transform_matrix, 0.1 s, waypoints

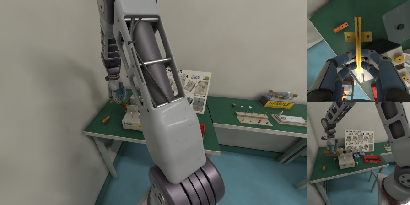R 815 -200 962, 0 0 -100, 7 -100 0, 6, tips 18 -10 146, 18 11 146, -18 11 146, -18 -10 145. Base. Head -50 37. Camera 270 123 1388, 51 -62 -60, -77 -64 0
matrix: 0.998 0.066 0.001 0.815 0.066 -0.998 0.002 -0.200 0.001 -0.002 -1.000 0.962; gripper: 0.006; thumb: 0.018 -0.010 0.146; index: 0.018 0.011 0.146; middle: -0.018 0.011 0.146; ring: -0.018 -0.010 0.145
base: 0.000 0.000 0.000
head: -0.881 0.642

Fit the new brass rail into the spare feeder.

matrix: 0.729 0.684 -0.005 0.779 0.684 -0.729 0.008 -0.224 0.002 -0.010 -1.000 0.987; gripper: 0.000; thumb: 0.018 0.011 0.135; index: 0.018 -0.019 0.129; middle: -0.018 -0.019 0.129; ring: -0.018 0.018 0.129
head: -0.865 0.644
